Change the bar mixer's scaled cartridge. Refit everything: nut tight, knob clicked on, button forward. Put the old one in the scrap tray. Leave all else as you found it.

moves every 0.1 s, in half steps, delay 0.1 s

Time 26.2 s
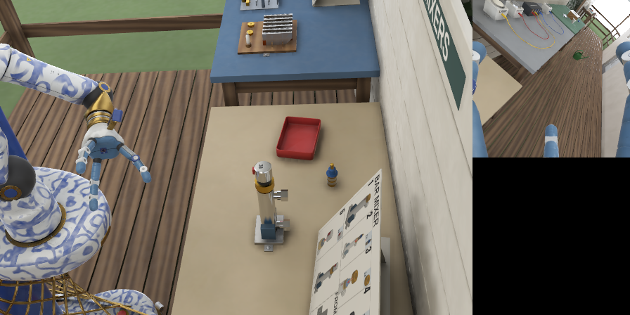C543 R408698451522521405403490476142t500418647i571541647m429541647e335635485

hold
B503502500
B511509500
B522517500
B532524500
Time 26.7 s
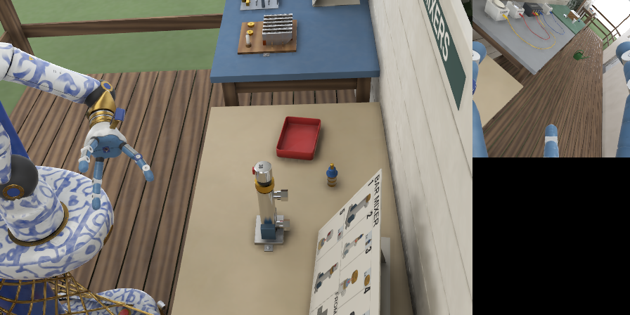C543 R409698452522521405403490476142t500418647i571541647m429541647e337635486

B539529500
B542531500
B541531500
B537528500
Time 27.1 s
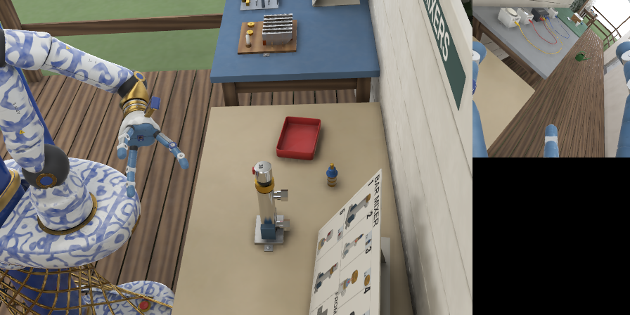C543 R430698461522521405403490476142t500418647i571541647m429541647e354635493

B530522500
B520515500
hold
hold
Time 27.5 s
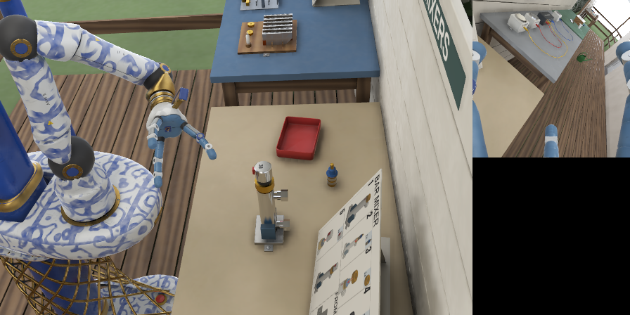C543 R443698466521521405403490476142t500418647i571541647m429541647e369635499

hold
hold
hold
hold
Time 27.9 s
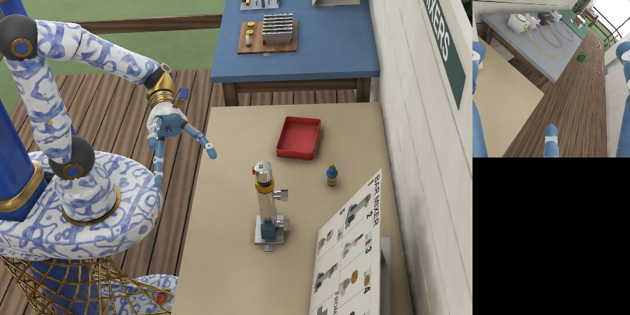C543 R442698466522521405403490476142t500418647i571541647m429541647e369635499

hold
hold
R507500504504508489500t500503500i497499500m503498500
R514500508511516476500t500509500i493496500m507496500
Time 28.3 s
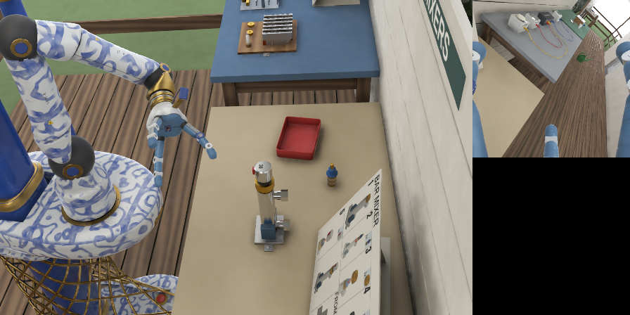C543 R442698466521521405403491476142t500418647i571541647m429541647e369635499

R525500517518530460500t500512500i490494500m510494500
R532500521524540442500t500510500i491494500m509495500
R537502524527548433500t500508500i491495500m509495500
R539502525530550427500t500506500i491495500m509495500
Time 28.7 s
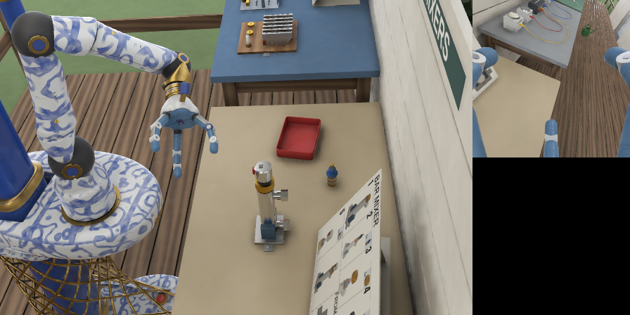C543 R447698470507530405403525501122t500431647i560534647m440534647e378635502

R539502525533552427500t500505500i491495500m509495500
R539502525533552427500t500505500i491495500m509495500
R539504525530552427500t500507500i491495500m509495500
R539504525527554428500t500508500i491494500m509494500
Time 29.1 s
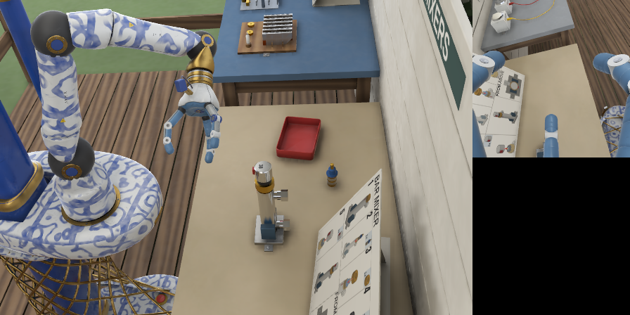C543 R455699475493551414437564543101t500438647i549529647m451529647e387637503

R539508525523562432500t500508500i492495500m508495500
R539510525519570439500t500508500i496498500m504498500
R540512523517576443500t500508500i497499500m503499500
R538512522517576443500t500498500
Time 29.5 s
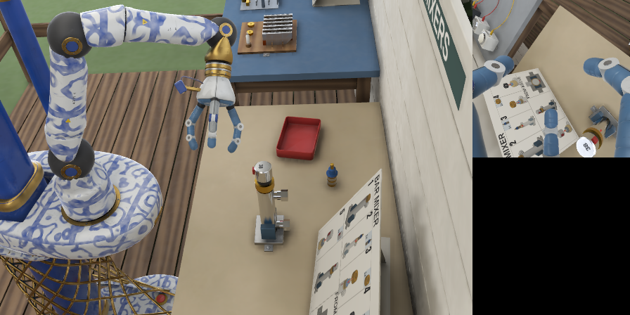C543 R463702481484568429498572569082t500448647i541524647m459524647e395639504

R536514521516576444500t500506499i487492497m513492497
R535516523516576444500t500502500i499499500m501499500
R535518523517576443500t500505500
R534518522517576443500t500502500
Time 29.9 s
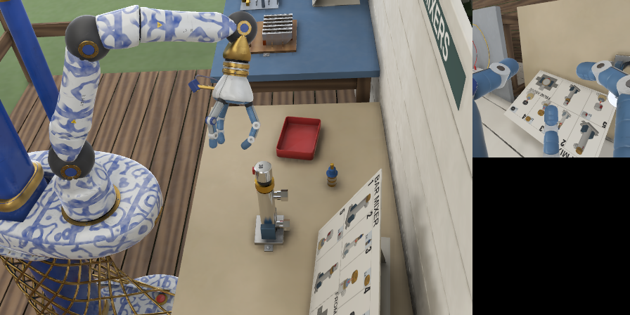C543 R471705487480582447562553559070t500452647i535520646m465520646e403642505

R532520521516580452500i503502500m497502500
R532522521516584463500
R531524518518588469500
R530526517520590470500
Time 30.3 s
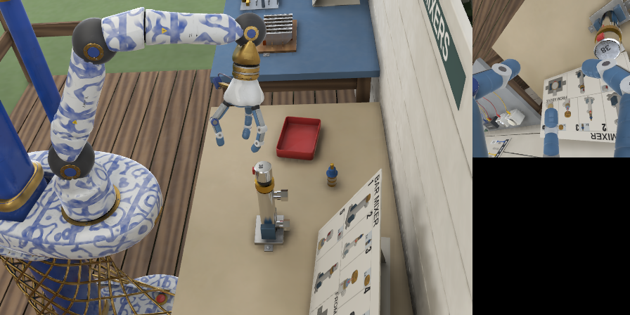C543 R478710492482593468596523513076t500454647i540523647m460523647e407643504

R527526518520590470500
R527526518519588471500
R525526517519584471500
R522524515516578472500
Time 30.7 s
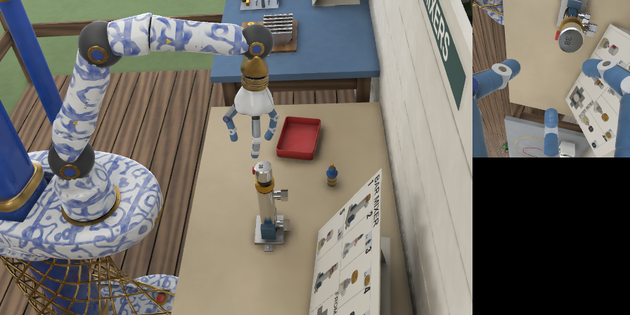C543 R484716497488599490588506453076t500454647i540523647m460523647e410645503

R515518511512562479500
R509512508508540486500
R504506505505520491500
hold
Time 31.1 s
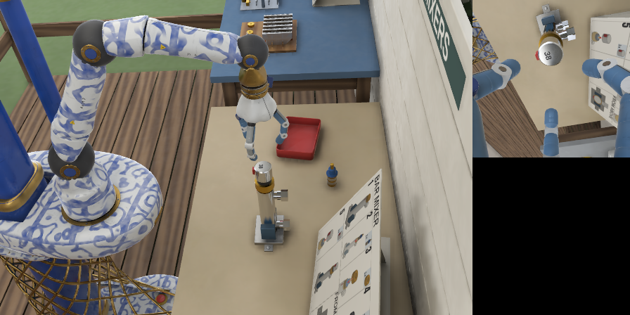C543 R487720499499600499563500423076t500454647i540523647m460523647e407644502

hold
hold
R502514501500498500500t500503500i498499500m502499500
R501530503t500505500i496497500m504497500
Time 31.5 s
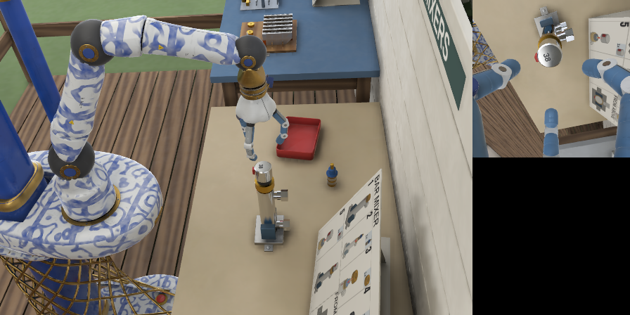C543 R487720499500600500562500422076t500454647i540523647m460523647e407643502

R500550504500496500500t500505500
R499560506500496500500t500505500i496497500m504497500
R497560505500496500500i496498499m504498499
R498554503t500511498i486493497m514493497
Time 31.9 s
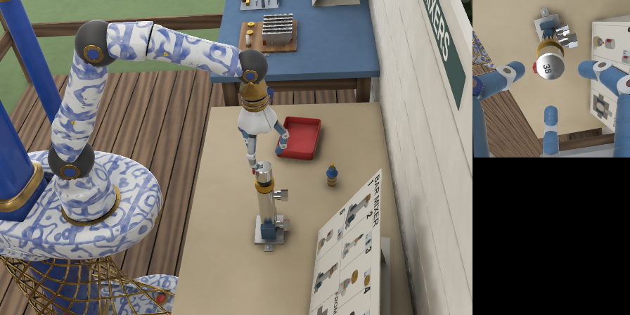C543 R487730500500600500564500423066t500460647i536520647m464520647e408644503

R499548502t500504500i496498500m504498500
R500546500t500508500i494497501m506497501
R500542500t500509501i494496502m506496502
R500534500t500509498i488493497m512493497
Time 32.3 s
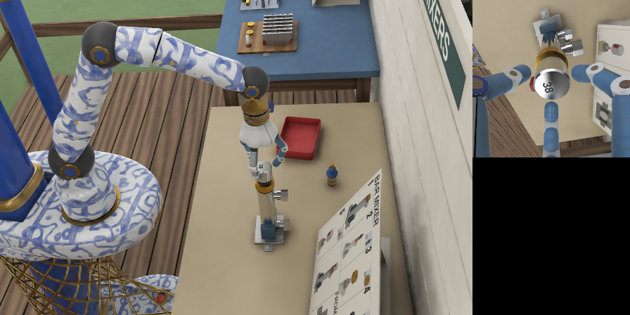C543 R487741501500600500565500424049t500468646i528517646m472517646e411646503

R500518500t500501500i499499500m501499500
R500506500t500504499i494497498m506497498
Rt500514495i484491493m516491493
Rt500524489i472484484m528484484
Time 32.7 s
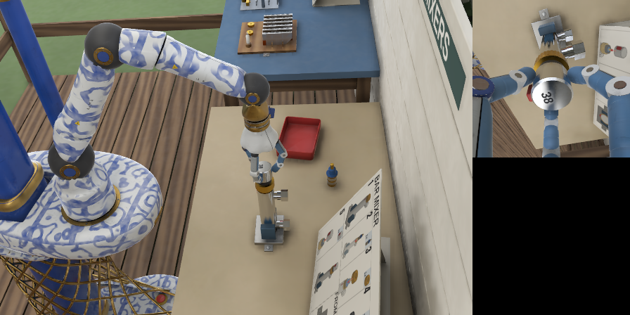C543 R487744501500600500565500424040t500473646i524514646m475514646e413646503

Rt500528486i466480478m534480478
Rt500526487i468481480m532481480
R500498500t500525488i469481481m531481481
R500490500i470482482
R500478500t500524488i471482482m530482482
R499456502
R495448509t500523489i472483483m529482483
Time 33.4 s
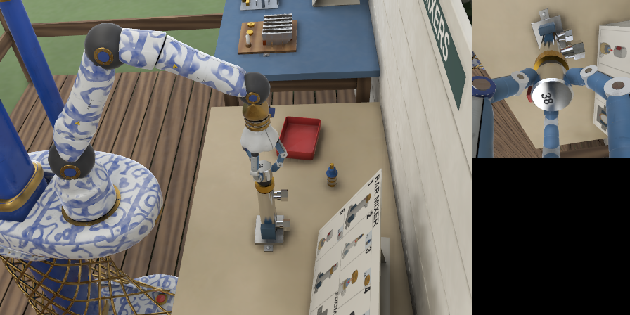C543 R487744501500600500565500424037t500474646i523514646m477514646e412646503

R488460546500506500500i472484484
R479476585502512501500
R471490610502518501500
R468504616500520500500t500522490i473484485m528481484
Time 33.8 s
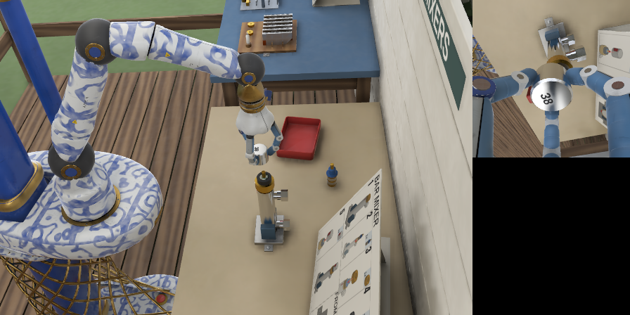C543 R485734510500600500562500421037t500474646i523513646m477514646e408644505

R470528612500520500500
R475552601502520501500e505510544
R483584571502522501500
R490606542503522499500i474484485m527482484
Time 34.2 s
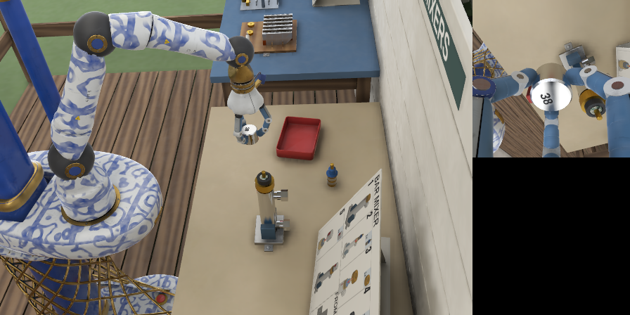C543 R478740532500600499549500413037t500474646i522513646m476514646e406644513

R496618519503520499500
R500622504501518498500t500521490i475485486
R501624498501518498500m526482484
R501620498501516498500
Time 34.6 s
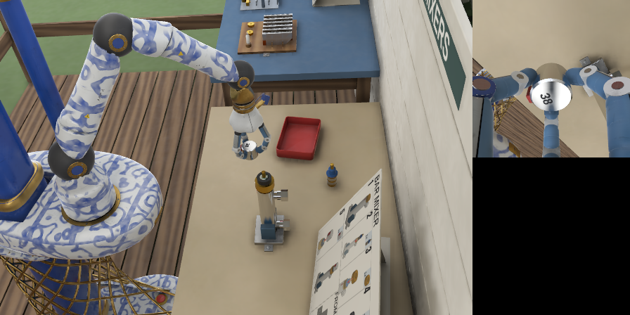C543 R477763538499600500536500407037t500474646i522513646m476514646e415651520

R501608498501514498500
R501592498501512498500
R499570497501508498500
R501550498501504498500
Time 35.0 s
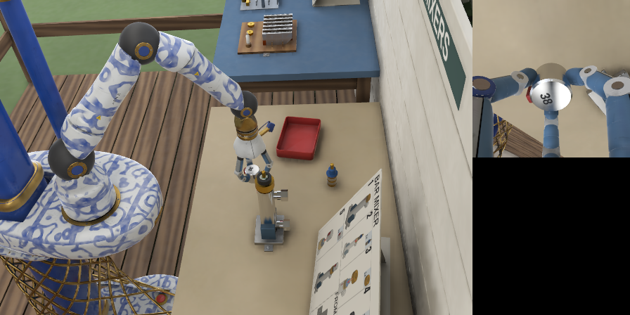C543 R477784538500600499526500404037t500474646i522513646m476514646e425661526

R501540498
R501540498
R501538498
R500532500t500517493i481488490m521485489
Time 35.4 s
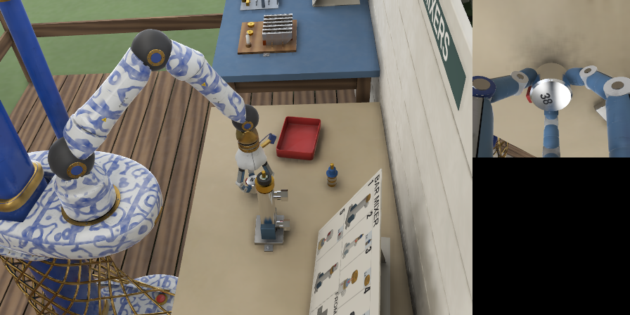C543 R477795538500600500524500403037t500474646i522513646m476514646e430667527

R500518500t500506498i493496497m507495497
Rt500499500i501500500m499500500
Rt500499500i501501500m499501500
R498504499500498500500t500498500i501501500m499501500
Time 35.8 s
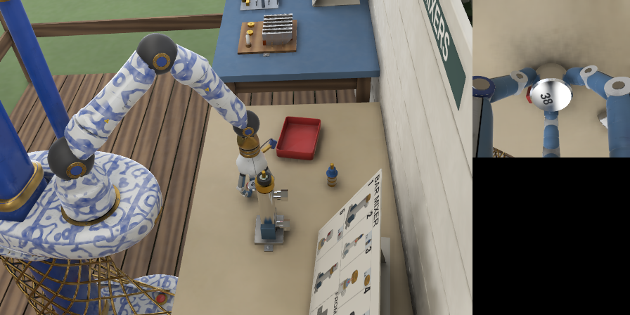C543 R477800538500600500524500403039t500473646i523514646m475514646e432669528

Rt500498500i501501500m499501500
Rt500496500i503502500m497501500
hold
Rt500498500m498501500
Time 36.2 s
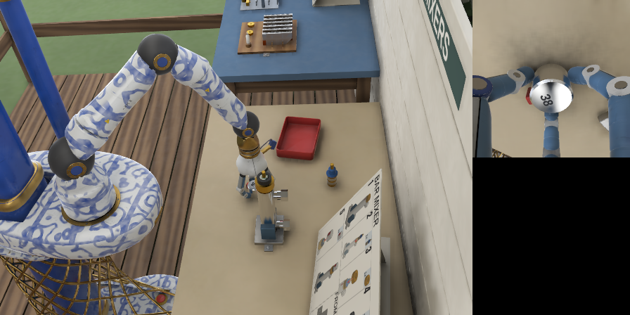C543 R477800538500600500525500403043t500471646i525515646m474515646e432669528

R500496500t500499500i502501500
R500482500t500499500
R500462500m499500500
R500432500500506500500i501500500
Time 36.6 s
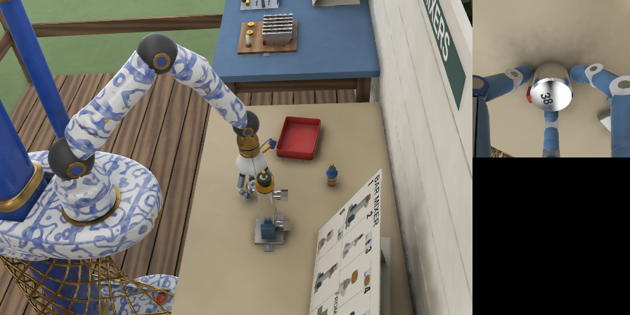C543 R477799538500600500525500403049t500468646i528517646m472516646e431669527

R500408500502514501500
R498388499501524503500
R498378499499532502500
R498374499499538502500
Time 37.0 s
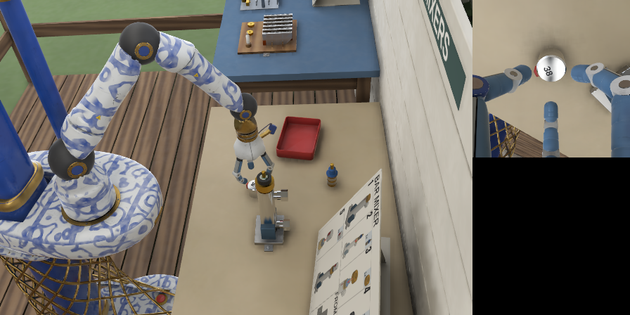C543 R477784538500600501518501402050t500467646i529517646m471516646e423658525

R498374499500540500500
R500372496499540502500
R502374488499542502500
R510386462499548502500
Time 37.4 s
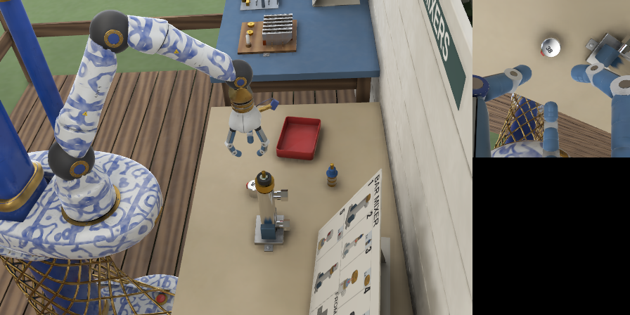C543 R477755537501600500488500401051t500467646i529517646m471516646e409648522

R517404434501552503500
R524436405501550503500
R530466388499546502500
R532488380499542502500
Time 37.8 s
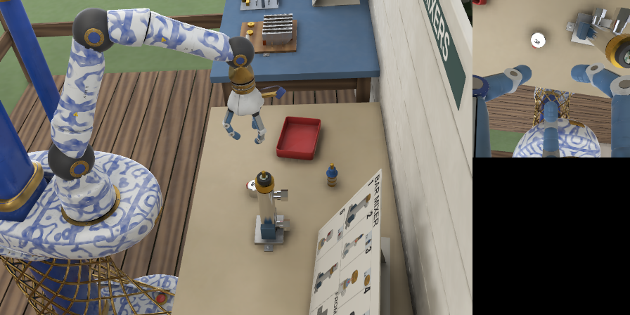C543 R480735525500600501455501411051t500467646i529517646m471516646e404644516

R530502383498540499500
R522530413498532499500
R514552448498522499500t500501500i498499500m502499500
R506558478t500507500i494496500m507496500
